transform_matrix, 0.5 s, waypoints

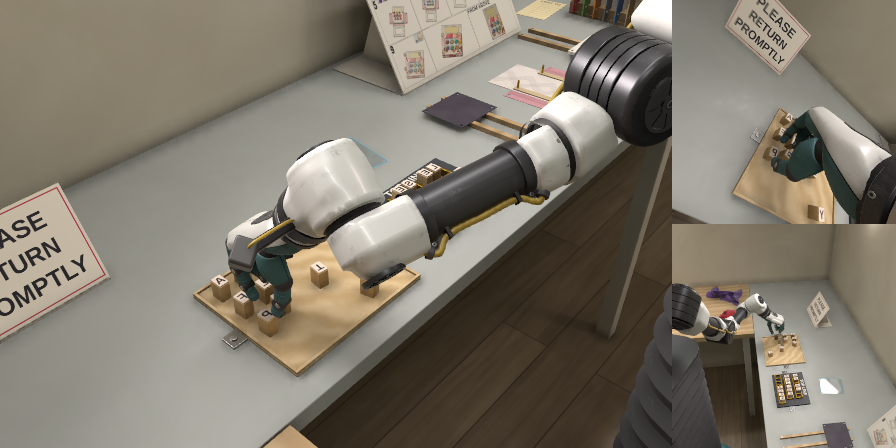R 593 -296 58, 0 0 -100, 42 -91 0, 14, tips 15 26 125, 15 67 125, 6 44 74, -10 40 66, -21 39 60. Base. Camera 737 274 604, -31 -74 -60, -91 41 -3
matrix: 0.908 0.419 -0.004 0.593 0.419 -0.908 -0.001 -0.296 -0.004 -0.001 -1.000 0.058; gripper: 0.014; thumb: 0.015 0.026 0.125; index: 0.015 0.067 0.125; middle: 0.006 0.044 0.074; ring: -0.010 0.040 0.066; little: -0.021 0.039 0.060
base: 0.000 0.000 0.000

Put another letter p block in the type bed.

matrix: 0.908 0.419 0.000 0.593 0.419 -0.908 0.000 -0.296 0.000 -0.001 -1.000 0.037; ring: -0.010 0.040 0.065; little: -0.021 0.039 0.059
base: 0.000 0.000 0.001
